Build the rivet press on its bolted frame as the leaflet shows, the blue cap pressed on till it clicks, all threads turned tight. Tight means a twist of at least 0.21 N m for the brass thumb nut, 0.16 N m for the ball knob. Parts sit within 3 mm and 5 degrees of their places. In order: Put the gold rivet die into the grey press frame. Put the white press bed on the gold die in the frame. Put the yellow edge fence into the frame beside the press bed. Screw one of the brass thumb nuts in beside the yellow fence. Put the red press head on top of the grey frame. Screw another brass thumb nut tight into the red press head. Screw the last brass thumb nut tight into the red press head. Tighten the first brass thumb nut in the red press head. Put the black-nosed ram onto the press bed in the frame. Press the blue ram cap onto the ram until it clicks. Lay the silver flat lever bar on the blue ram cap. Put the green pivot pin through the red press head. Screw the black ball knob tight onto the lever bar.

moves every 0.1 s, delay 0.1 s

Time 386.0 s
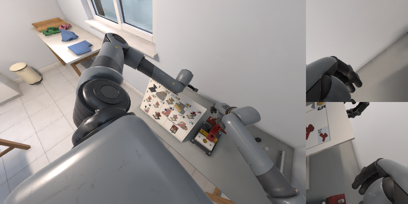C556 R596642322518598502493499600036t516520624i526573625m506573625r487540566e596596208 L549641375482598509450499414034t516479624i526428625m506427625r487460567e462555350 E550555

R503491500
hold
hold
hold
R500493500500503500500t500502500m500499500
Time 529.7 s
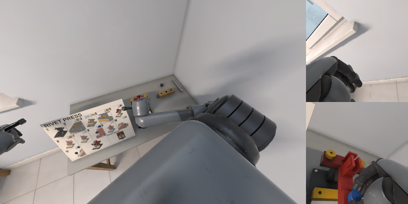C556 R484649336498600501511499599016t517534621i525567624m506566623r486543556e573604307 L329635283490598482585499448034t516479624i526428625m506427625r487460567e379553197 E461555

R502501500
hold
R500502501
R499503500
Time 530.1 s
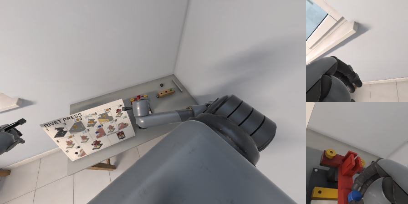C556 R484649336498600501511499599016t517534621i525567624m506566623r486543556e573604307 L329635283490598482585499448034t516479624i526428625m506427625r487460567e379553197 E461555

hold
hold
hold
Rt502515495i499491498m500492498
Rt500501500i500499500m500499500
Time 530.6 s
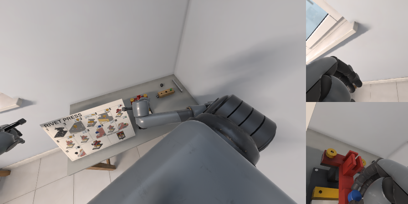C556 R484650336498600501511499599016t517534621i525567624m506566623r486543556e573604307 L329635283490598482585499448034t516479624i526428625m506427625r487460567e379553197 E461555

Rt500499500i500501500m500501500
Rt500499500i500502500m500501500
Rt500499500i500502500m500502500
Rt500498500i500503500m500503500
